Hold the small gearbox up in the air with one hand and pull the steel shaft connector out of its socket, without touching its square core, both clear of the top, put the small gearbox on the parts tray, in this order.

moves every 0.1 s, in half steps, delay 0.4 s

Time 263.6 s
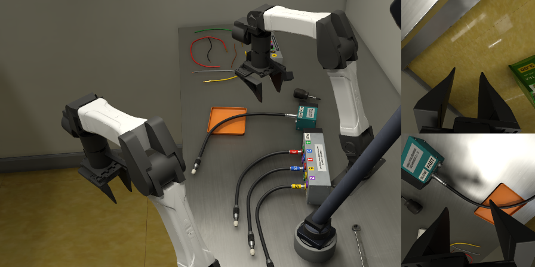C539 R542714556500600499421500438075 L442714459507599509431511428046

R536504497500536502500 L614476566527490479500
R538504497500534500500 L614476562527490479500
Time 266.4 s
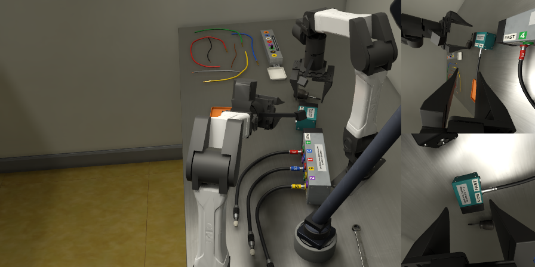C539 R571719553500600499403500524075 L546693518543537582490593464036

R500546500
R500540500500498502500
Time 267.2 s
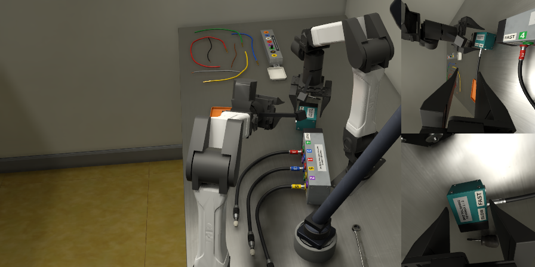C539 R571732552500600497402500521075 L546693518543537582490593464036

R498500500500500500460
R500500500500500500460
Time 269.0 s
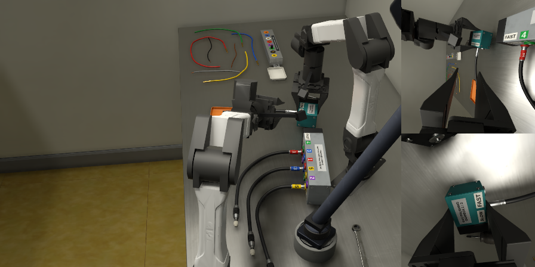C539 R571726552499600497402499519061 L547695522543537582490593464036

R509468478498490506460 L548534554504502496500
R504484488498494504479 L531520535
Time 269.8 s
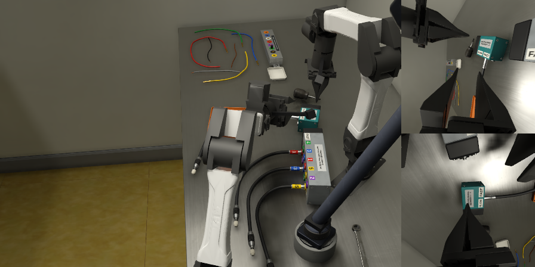C539 R574713545493600495401493508000 L558705537546533583492594467036

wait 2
R500500500500500500540 L500500500
R500500500500500500540 L496496496
R500500500500500500540 L490490488
R500500500500500500540 L487476472
R500500500500500500528 L479464459502502500500
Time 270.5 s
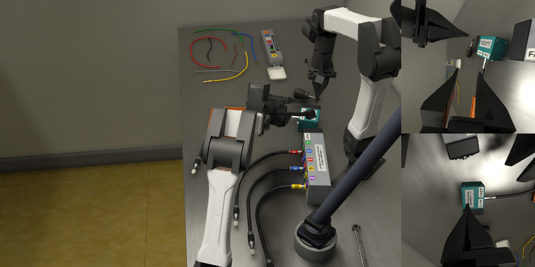C539 R574713545493600495401493508007 L558704537546533583492594467036

R498504504500504498500 L470456447
R496510508500508498500 L462452439
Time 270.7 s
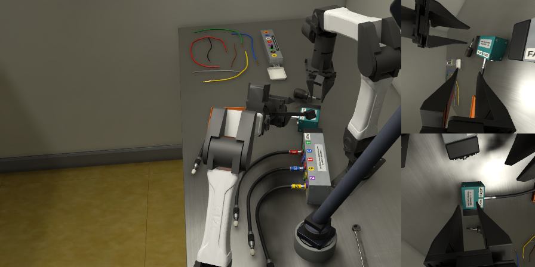C539 R574713545493600495401493508047 L557704536545533583492594467036

R493518516500514494500 L464454439500502500500
R493528520502518492500 L470460445
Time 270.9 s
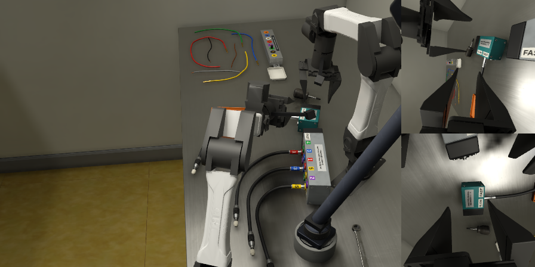C539 R574713545493600495401493508075 L556701533546532583492594468036

R491542520502520490500 L479472457500502500500
R491552518502518490500 L487482472
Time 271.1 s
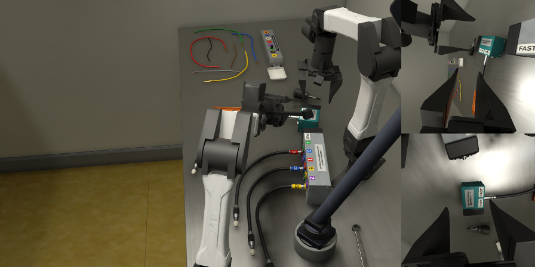C539 R574713545493600495401494510075 L552696528546532583492595468036

R494558514500514494500 L493492484
R496558508500508496500
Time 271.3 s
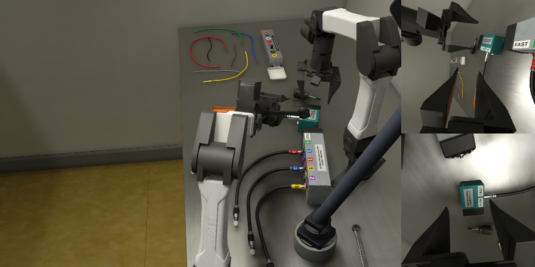C539 R573716547495600496401496515075 L549692522546531583493595469036

R498552504
R500542502
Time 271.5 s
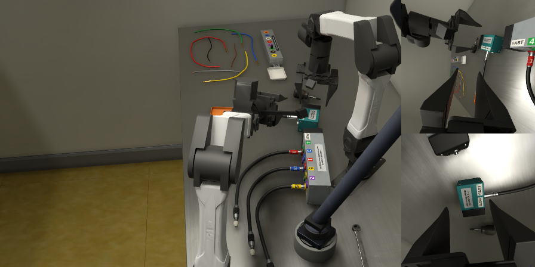C539 R572720549498600497402499521075 L548690520546531583493595469036

R500530502
R500520502
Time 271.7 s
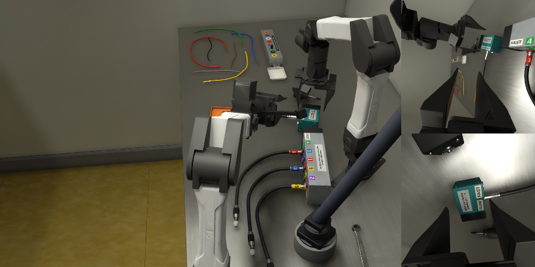C539 R572726549499600496403500524075 L547690519546531583493595469036

R500512502
hold
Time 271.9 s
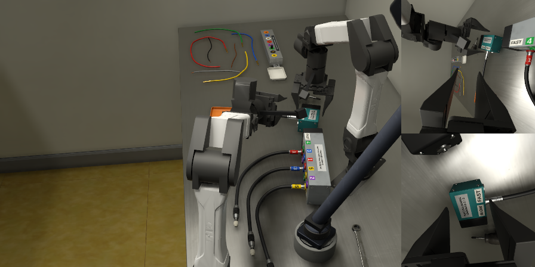C539 R572730549499600496403500524075 L547690519546531583493595469036

hold
R500502500502502500460
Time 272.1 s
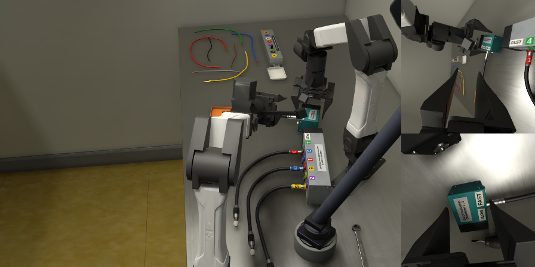C539 R572732550499600497403500524075 L547690519546531583493595469036

R500502500502502500460
R500500502500500500460
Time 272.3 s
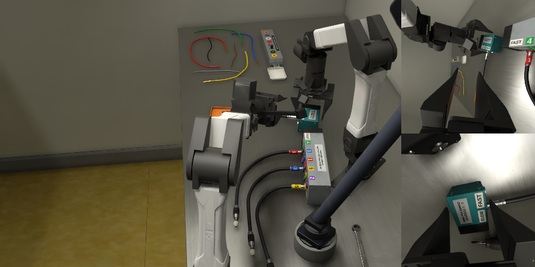C539 R571732550499600497403500524075 L547690519546531583493595469036

R502500502500500498490
R502500502500500498490
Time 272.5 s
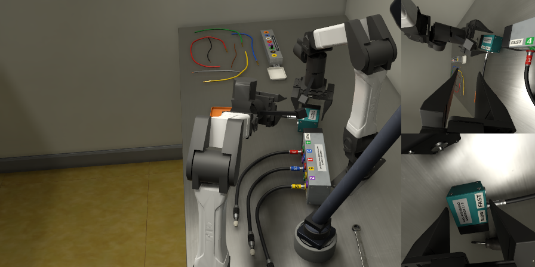C539 R571732549499600497403500524070 L547690519546531583493595469036

R502500502500500498490
hold
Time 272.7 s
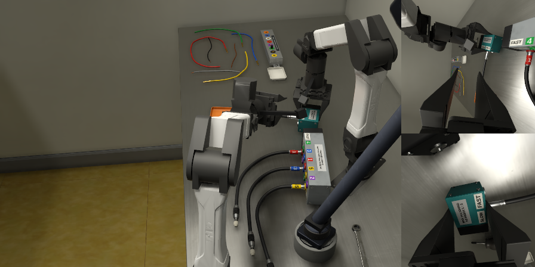C539 R571732549499600497403500525060 L547690519546531583493595469036

hold
R502500502502500500500
hold
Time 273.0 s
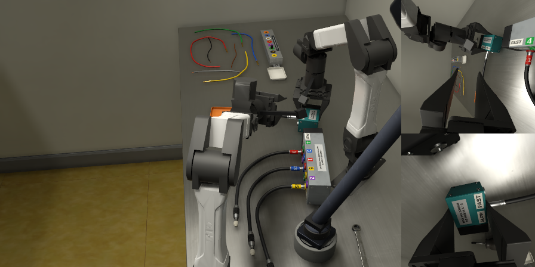C539 R571732550499600497403500525060 L547690519546531583493595469036

hold
R502494502
R502486502
R502472500
R502456494500496502500 L502502498
R506440486500492504500 L506506502
R509428476498488506500 L510514512
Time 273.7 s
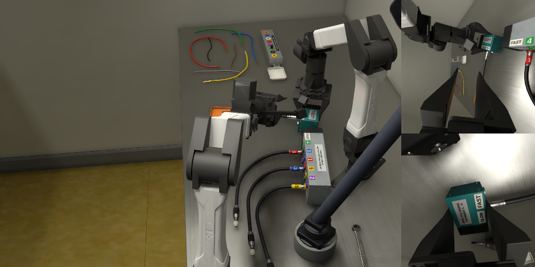C539 R572732550499600497403500525060 L547690519546531583493595469036

R511428468498484510500 L517526527
R511434464496482512500 L529536541
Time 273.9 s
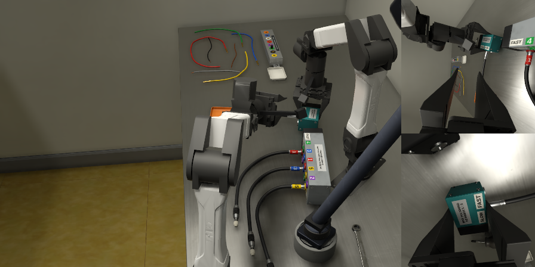C539 R572730550499600497403500525060 L547690519546531583493595469036

R509448468498484512500 L538544555
R505462476498488510500 L542550563
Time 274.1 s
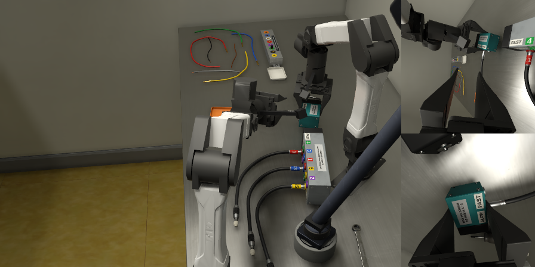C539 R572724549498600497402499522060 L548690519547531583493595469036

R501476484 L540548563
L536544557
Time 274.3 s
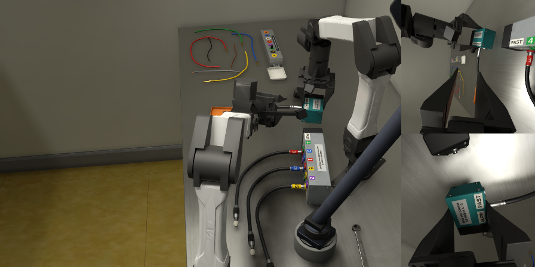C539 R574718546496600497402497517060 L550693522547532582492594468036

R494492494 L527532541
L517522527
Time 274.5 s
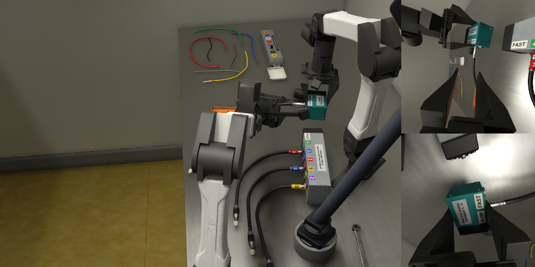C539 R575714544494600496401494512060 L553697527547532582492594468036

L510510514
L504504508
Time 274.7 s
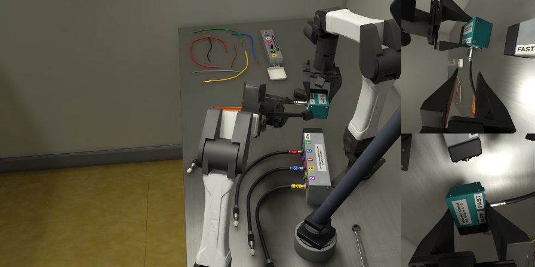C539 R575713543493600496401494511060 L557702533547532582492595468036

hold
hold
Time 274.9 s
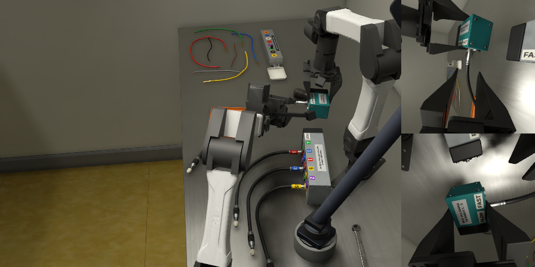C539 R575713543493600496401494511060 L559705536547532582492594468036

L502500508
L506502514
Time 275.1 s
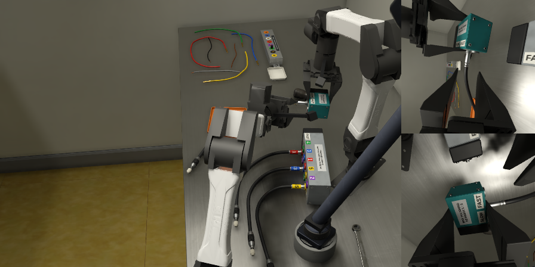C539 R575713543493600496401494511060 L560706537547532582492594468036

L509506522502500496500
L513512530
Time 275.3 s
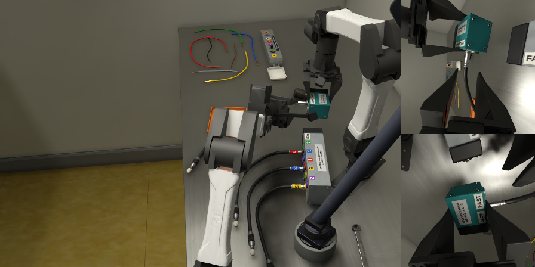C539 R575713543493600496401494511060 L560706537547532582492594468036

L519516539500500496500
L519516543
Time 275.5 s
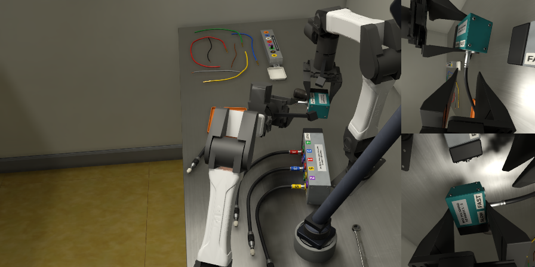C539 R575713543493600496401494511060 L561706538547531582492595469036

L519518541498502498500
L517520537498502498500
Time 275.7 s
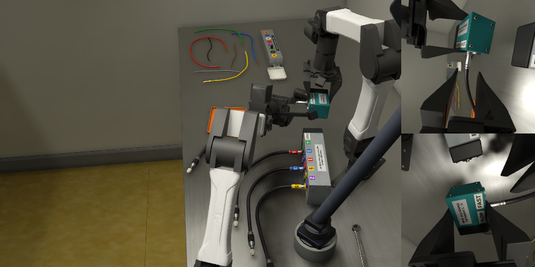C539 R575713543493600496401494511060 L562707541547530583493595469036

L515518529
L511516524
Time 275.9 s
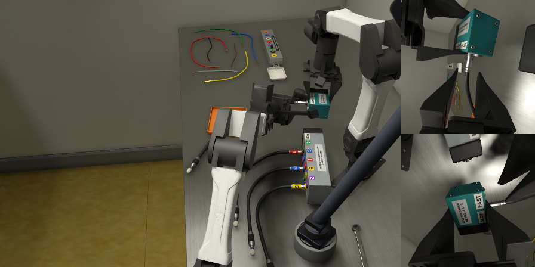C539 R575713543493600496401494511060 L563708545548530583494595470036

L507512516
L506510510
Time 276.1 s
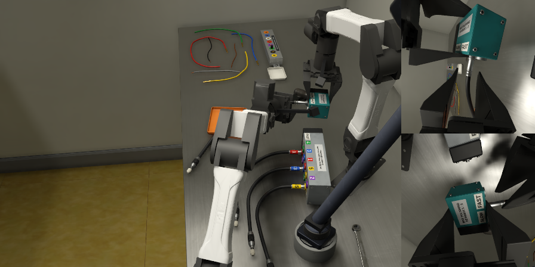C539 R575713543493600496401494511060 L565709549548529583494595470036

L504508506
hold
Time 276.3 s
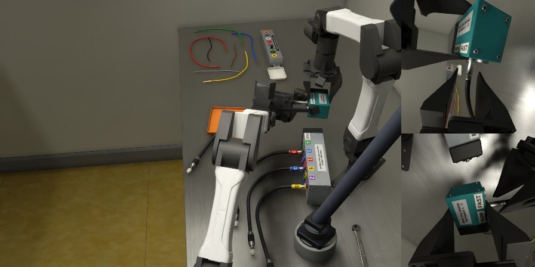C539 R575713543493600496401494511060 L566710551548529583494595470036

hold
L502506498498500500464
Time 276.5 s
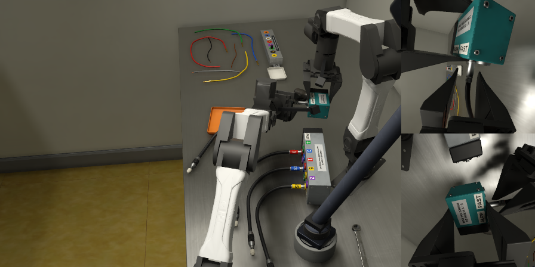C539 R575713543493600496401494511060 L566711552548529583494595470036

hold
hold
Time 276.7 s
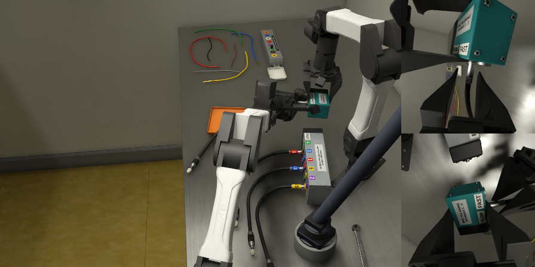C539 R575713543493600496401494511060 L566711553548529583494595470036

hold
hold
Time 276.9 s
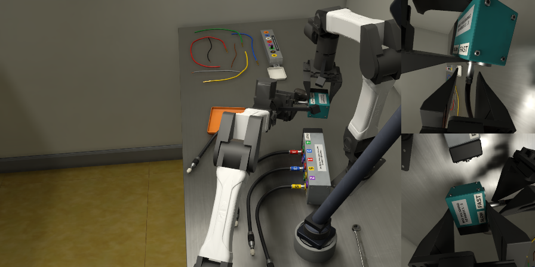C539 R575713543493600496401494511060 L566711553548529583494595470025

hold
R506496494498498498500 L490504506500496500500
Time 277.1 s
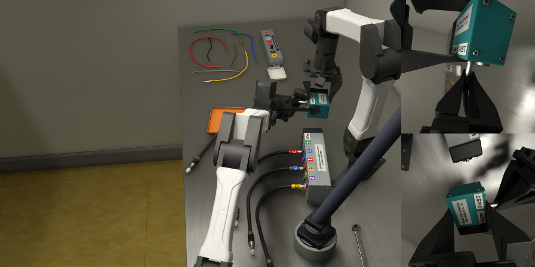C539 R575713543493600496401494511060 L566712553548529583494595470011

R516496493498498492500 L477506515500490502500
R528496491496498486500 L469506519500484504500
R538498489497498480500 L457506527500480504500
R550498488497496474500 L445506530502474506500
R558496486497496468500 L435506536502470508500
R567496484495494464500 L427508540502466510500
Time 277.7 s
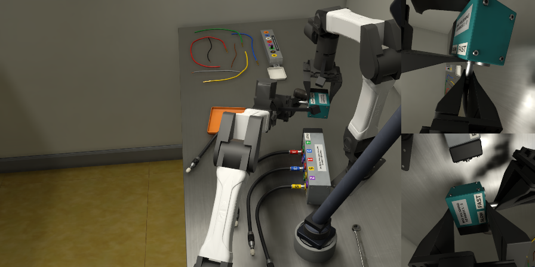C539 R576713543494600496401495511060 L565712554547530583494595469011

R575496482495494460500 L420508545500464510500
R579494481495494456500 L414510547500462510500
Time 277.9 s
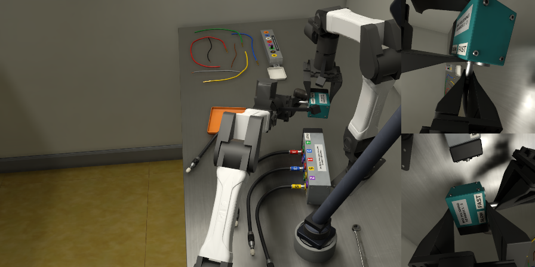C539 R576713543495600496401495511060 L565712554546530584495595469011

R583494481495492454500 L412508549502460512500
R585494479494492452500 L412508549502458512500
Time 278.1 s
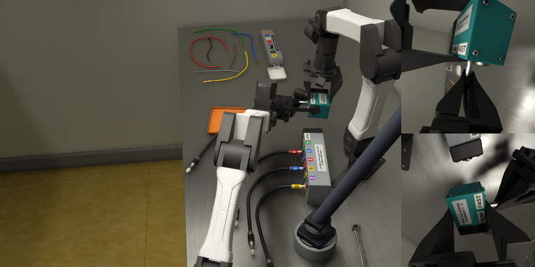C539 R576713543495600496401496511060 L564712554545529584495595470011

R561490476491494466500 L437504534502468508500
R535492483493496482500 L469500515502484504500
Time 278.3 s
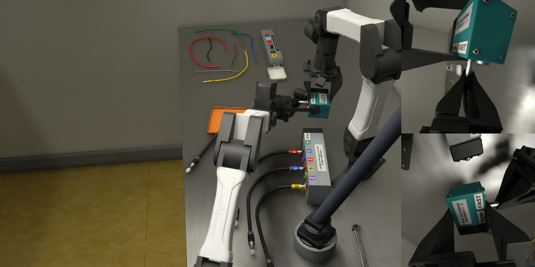C539 R577713543496600496401496511060 L563712555545530584495595469011

R524494489494496488500 L478500509502490502500
R516494491496498492500 L486498506502494502500
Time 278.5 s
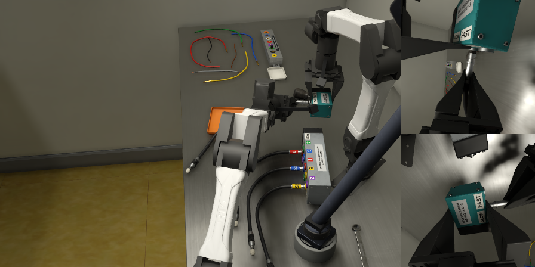C539 R583713543508600497401509510060 L556713559535531589496595469011

hold
hold
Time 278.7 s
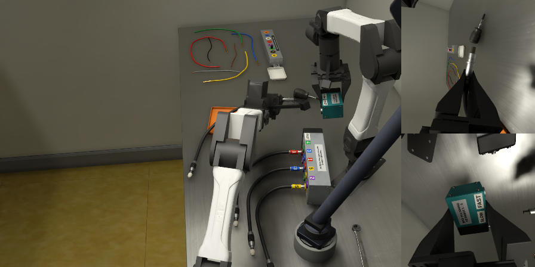C539 R587712541516599495402517509060 L551713561527531591496595469011

hold
R510496502496494496500
